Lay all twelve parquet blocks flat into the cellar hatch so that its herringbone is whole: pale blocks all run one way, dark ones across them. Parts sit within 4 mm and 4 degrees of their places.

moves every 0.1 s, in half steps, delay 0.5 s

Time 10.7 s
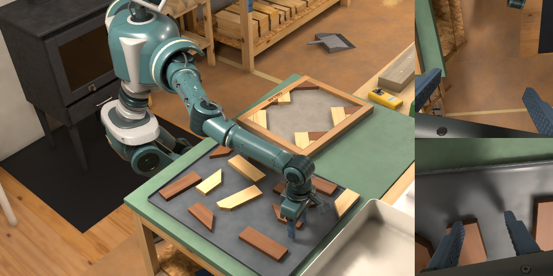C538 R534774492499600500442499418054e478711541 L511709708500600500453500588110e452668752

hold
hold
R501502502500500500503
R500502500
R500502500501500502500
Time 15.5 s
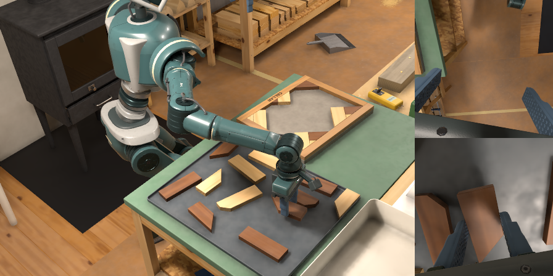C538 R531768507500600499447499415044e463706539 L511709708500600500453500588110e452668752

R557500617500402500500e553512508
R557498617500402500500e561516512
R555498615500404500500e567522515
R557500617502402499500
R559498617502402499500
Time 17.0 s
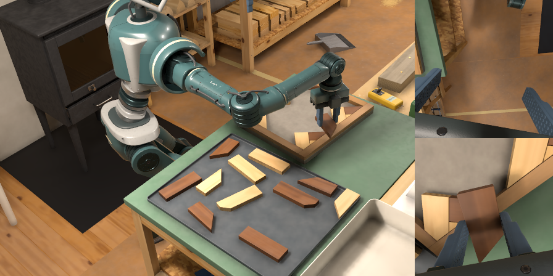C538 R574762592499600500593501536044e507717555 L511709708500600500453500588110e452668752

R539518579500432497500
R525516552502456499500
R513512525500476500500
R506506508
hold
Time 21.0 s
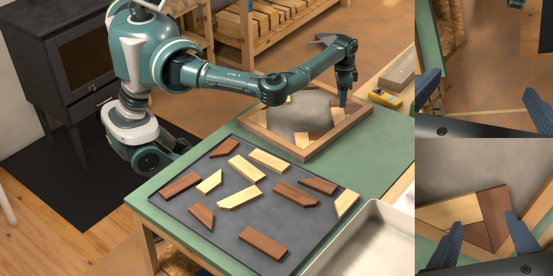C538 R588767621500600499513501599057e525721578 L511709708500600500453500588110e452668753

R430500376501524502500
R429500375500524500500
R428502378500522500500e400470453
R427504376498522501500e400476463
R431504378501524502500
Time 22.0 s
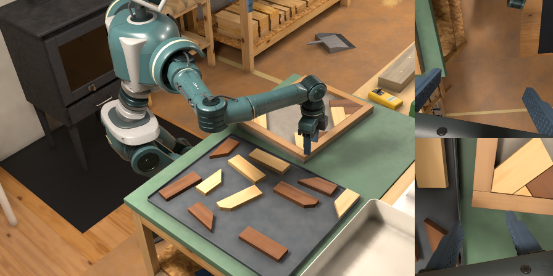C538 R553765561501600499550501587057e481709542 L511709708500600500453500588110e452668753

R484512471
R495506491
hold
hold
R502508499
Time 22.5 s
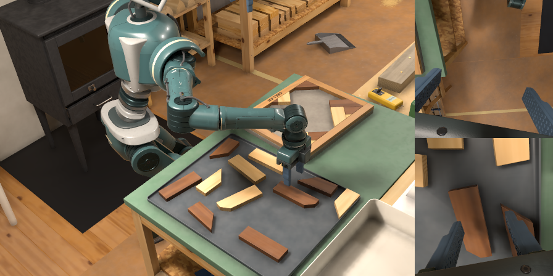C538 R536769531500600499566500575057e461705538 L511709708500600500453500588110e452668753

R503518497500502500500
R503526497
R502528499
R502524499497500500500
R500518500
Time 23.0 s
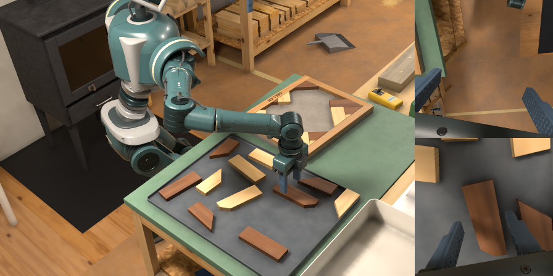C538 R535770529500600499567501574057e461705538 L511709708500600500453500588110e452668753

R500510500500500500500
R500504500500500500483
R500500500500500500500
hold
R500500500
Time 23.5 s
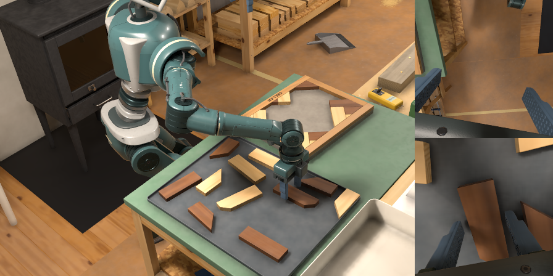C538 R535776528500600498568502574057e462705538 L511709708500600500453500588110e452668753

hold
R500500500500500500494
hold
hold
R500488500
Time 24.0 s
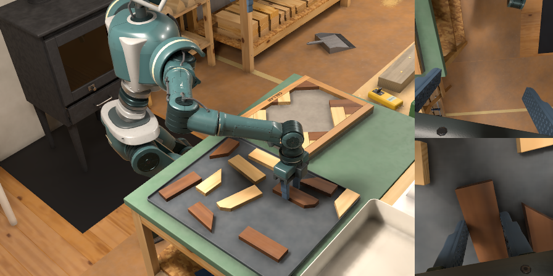C538 R535777528500600498568502574044e463705538 L511709708500600500453500588110e452668753

R500474500
R501458504
R504448515500496500500
R512444537500490500500e503500500
R521450563500482500500
R532466593500474500500
R537484612501470502500
R543494622503466500500
R543498628502466499500
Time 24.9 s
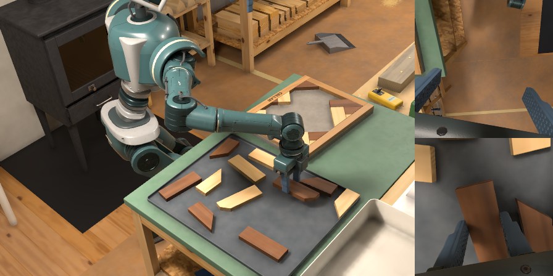C538 R535769530500600498567502574044e462704539 L511709708500600500453500588110e452668753

R541500626500466500500
R541502626500466500500
R542510624500466500500
R542518621502466499500
R535522606502472499500
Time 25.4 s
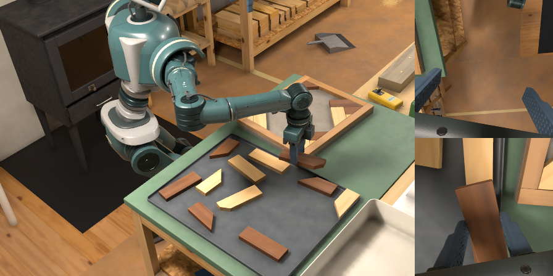C538 R545762557500600499545501589044e474706540 L511709708500600500453500588110e452668752

R530522587502478499500
R519518554500486500500
R510514528500492500500
R503508510
hold
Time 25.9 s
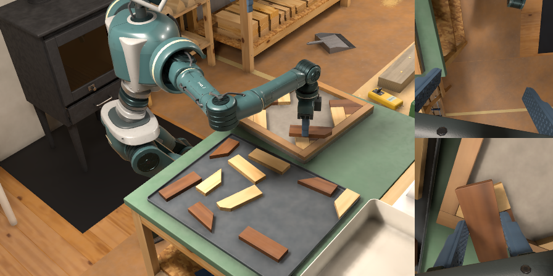C538 R555764587500600499519501598044e492712546 L511709708500600500453500588110e452668752

hold
hold
R499502498
R499504498
R499508498500498500500
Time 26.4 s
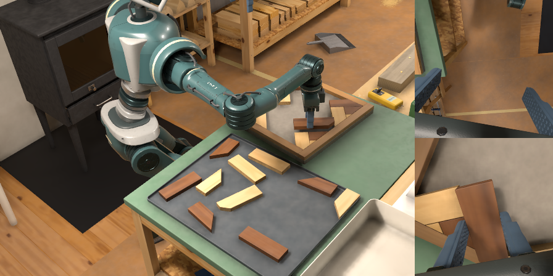C538 R559768600501600499507501600044e502716552 L511709708500600500453500588110e452668753

R500510500
R500510500
R500510500
R502508499
R502508496
R502508496
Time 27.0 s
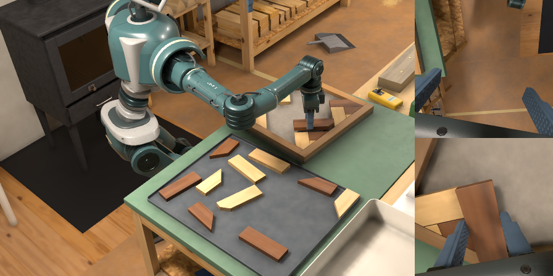C538 R559770600501600499506501600044e502716552 L511709708500600500453500588110e452668753

R500508497
R502504499
R502502499
hold
hold
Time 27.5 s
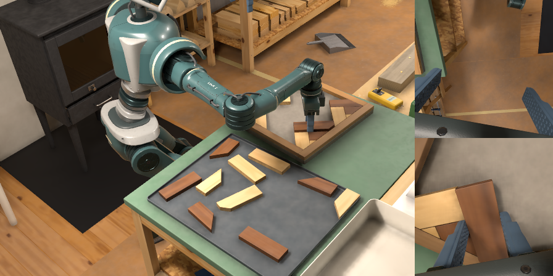C538 R560772599501600499506501600044e502716552 L511709708500600500453500588110e452668753

R499500498499500498513
hold
R500500500500500500500
hold
R500500500
hold
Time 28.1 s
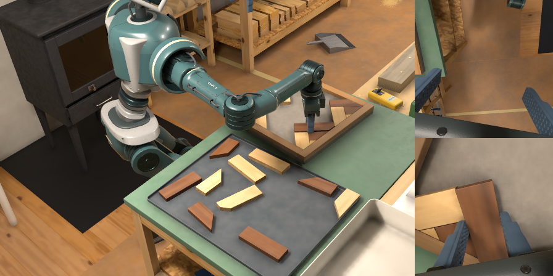C538 R560773599500600499507501600044e502716552 L511709708500600500453500588110e452668753

hold
hold
R500494500
R500488497
R500478484500504500500
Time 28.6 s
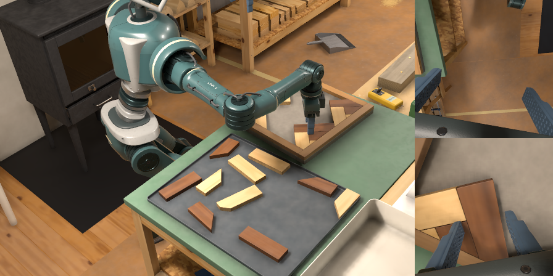C538 R560773599501600499507501600057e502716552 L511709708500600500453500588110e452668753

R499474464500510500500
R498472434500518500500
R498476409500524500500
R497484392500530500500e450482471
R498492380500532500500e449484475
R497498376500532500500e455486480
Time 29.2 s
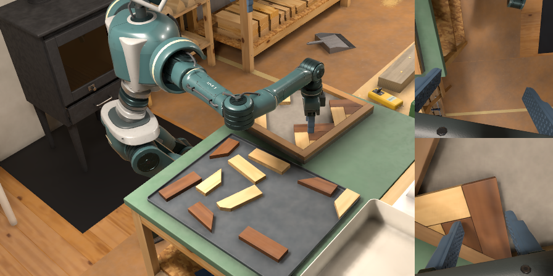C538 R560769596501600499510501600057e500715550 L511709708500600500453500588110e452668753

R496504374500532500500e465488485
R497508376500534500500
R498512380500532500500
R498516396498528501500
R497518414498524501500
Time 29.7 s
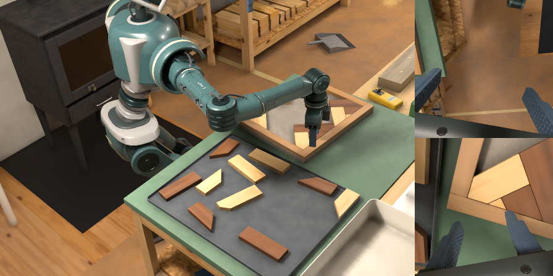C538 R559765571501600499532501595057e490711545 L511709708500600500453500588110e452668753

R500516446500514500500
R500510472499508498500
R500506490
hold
hold
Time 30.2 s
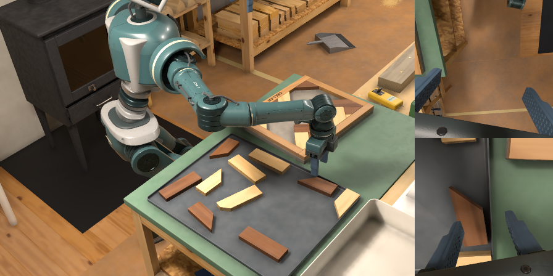C538 R558768541500600499557501582057e483709542 L511709708500600500453500588110e452668752

hold
R501508502
R501516502
R501526502501500502500
R501530502
R501526502
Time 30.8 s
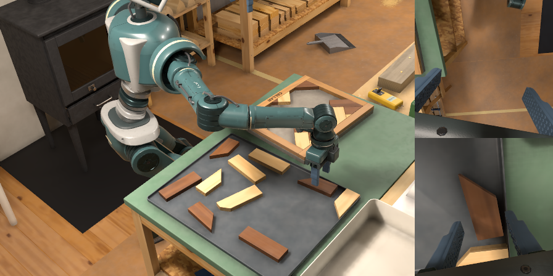C538 R558770535500600498562501579057e483709542 L511709708500600500453500588110e452668752

R500518500
R500510500
R500504500500500500483
hold
hold
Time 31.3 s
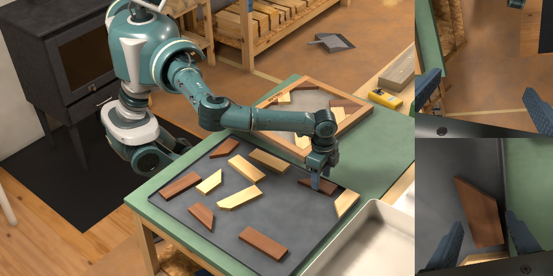C538 R558776535500600499561501579057e484709543 L511709708500600500453500588110e452668752

hold
hold
R500500500500500500494
hold
hold
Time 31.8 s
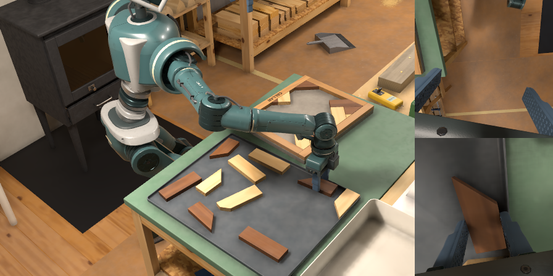C538 R558777535499600499561501579044e485709543 L511709708500600500453500588110e452668752

R500488500
R498474501
R498458504
R496448514498498501500
R492446538498492501500e489498496
R486452565498488501500e486498496
R481468593498484501500e489500496
R474484614497480503500
R473494625497478503500
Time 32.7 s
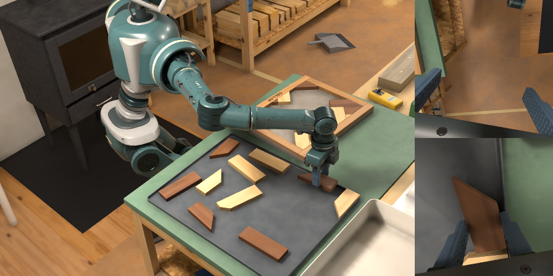C538 R558771536500600499561501579044e484709543 L511709708500600500453500588110e452668752

R471498629498478504500
R473500628500478503500
R471502629500478503500
R471500629497478503500
R474500630497478503500
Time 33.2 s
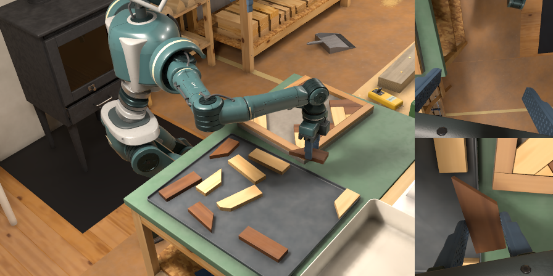C538 R553762558499600496550504586044e481708542 L511709708500600500453500588110e452668752

R474502630497478503500
R473504628498478501500
R473510625498478501500e585530560
R474516622498478501500
R479518607497480500500
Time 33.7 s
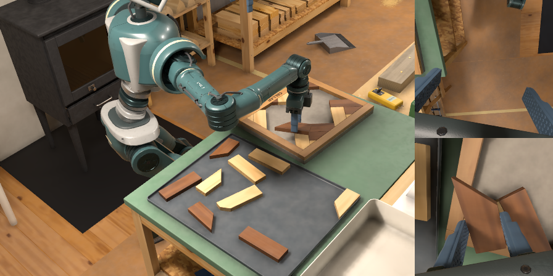C538 R546762595498600493530507595044e493712547 L511709708500600500453500588110e452668752

R481522588498484501500
R489518556498490501500
R494514531
hold
hold
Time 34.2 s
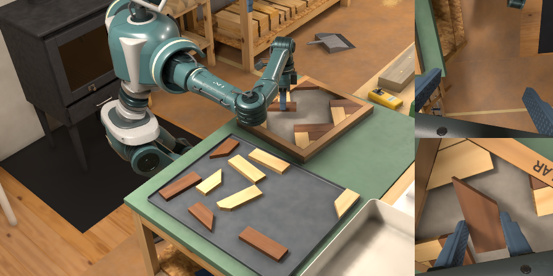C538 R539765624498600491513510599044e510719559 L511709708500600500453500588110e452668752

hold
R500500500
hold
R500502500
R500506500502498499500
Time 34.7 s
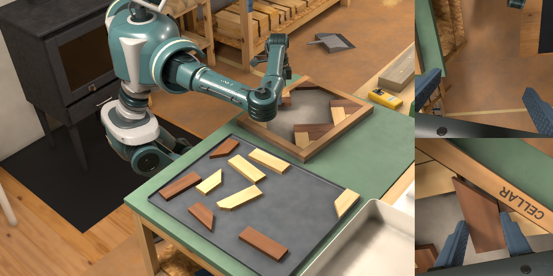C538 R537768635498599489507511599044e519723569 L511709708500600500453500588110e452668752

R500508500
R499510498
R500508500
R500506500
R500502503
R498502504
hold
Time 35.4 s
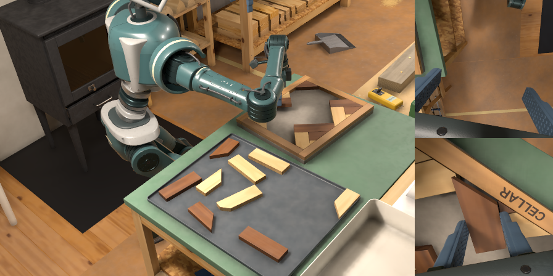C538 R537770635499600490506510599044e519723568 L511709708500600500453500588110e452668752

hold
R500504503506500501500
R498508501510500500500
R500512500514500499500
R500512500514500499500
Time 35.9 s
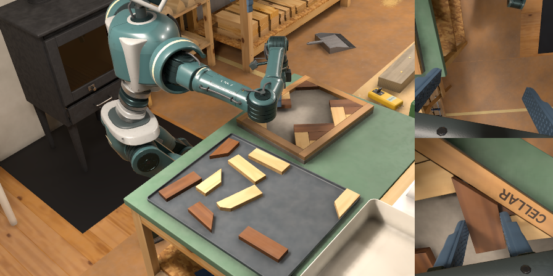C538 R537771635499599490506510599044e519724569 L511709708500600500453500588110e452668752

R500508500510500500500
hold
hold
hold
R500500503500500500513
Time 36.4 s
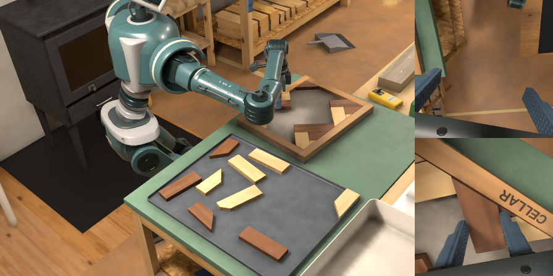C538 R537773635500600498506502600044e516723565 L511709708500600500453500588110e452668752

hold
hold
hold
hold
hold
R500494497
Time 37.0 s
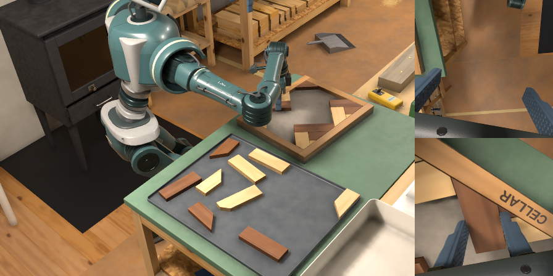C538 R537773635500600500506500600047e515723564 L511709708500600500453500588110e452668752

R499486496
R496478483500504500500
R494472464500512500500
R488472432500522500500
R480474403500530500500
R469484383500536500500
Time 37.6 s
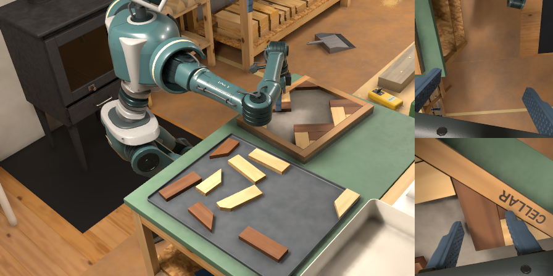C538 R537772635500600500507500600057e515723564 L511709708500600500453500588110e452668752

R460492375500538500500
R453498373500540500500
R448500377500540500500e351448457
R443502376498542501500e349456474
R437504381498542501500e349464489
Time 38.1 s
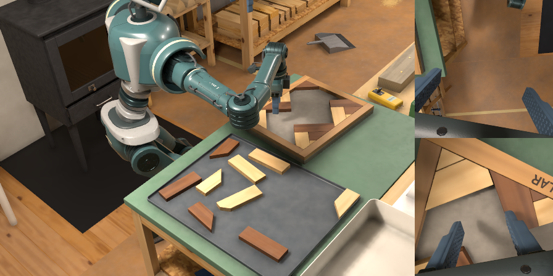C538 R534766619500600500523500597057e504717554 L511709708500600500453500588110e452668752

R431508384498542501500e352468505
R427512392500540500500e363474519
R434516410500534500500e388484524
R445516426498528501500e415490523
R465514454498518501500
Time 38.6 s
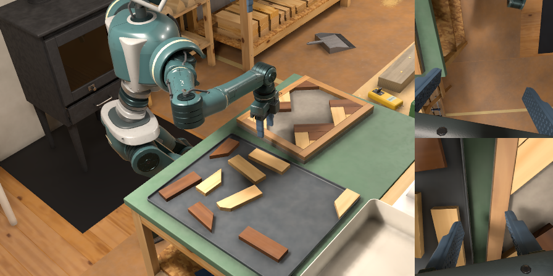C538 R519765583500600499560500580057e459701539 L511709708500600500453500588110e452668753

R480510475
R492504491500502500500
hold
R500500500
hold
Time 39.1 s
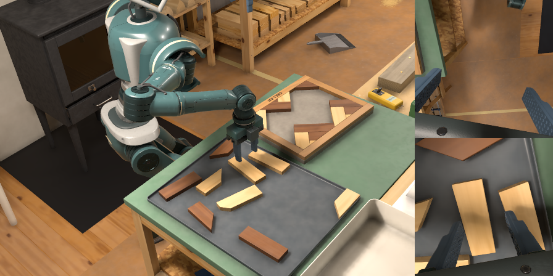C538 R504768563500600499579500561057e435697543 L511709708500600500453500588110e452668752

R500502500
R501508502498500501500
R501518502
R501526502
R498530501
R500526500
R500518500
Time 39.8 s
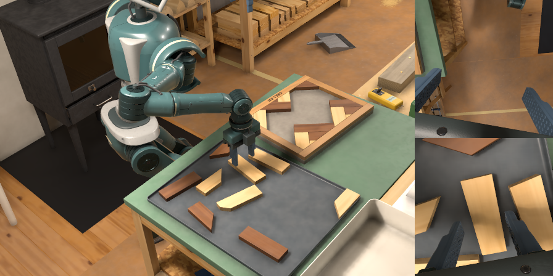C538 R502769561500600499580500560057e431697545 L511709708500600500453500588110e452668752

R500510500
R500504500500502500483
hold
hold
hold
